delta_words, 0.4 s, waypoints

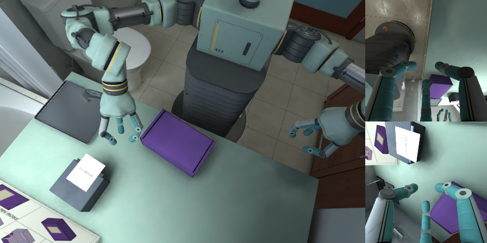R -153 591 207, -3 86 -51, 68 39 62, 42, tips 0 -28 147, 25 15 146, -25 14 146. L 369 562 197, -24 97 1, 19 6 -98, 44, tips 0 30 147, 26 -16 147, -26 -15 146. Base. Camera 745, 4 92 40, 100 -4 0

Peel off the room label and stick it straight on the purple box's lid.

R left 84 down 14 near 37 tipnear 11 cw 39 tipright 8 open 1t500499500i500500500m500500500 L right 4 away 1 tipaway 1 tipright 2 open 1t500500500i500500500m499500500 B500500500
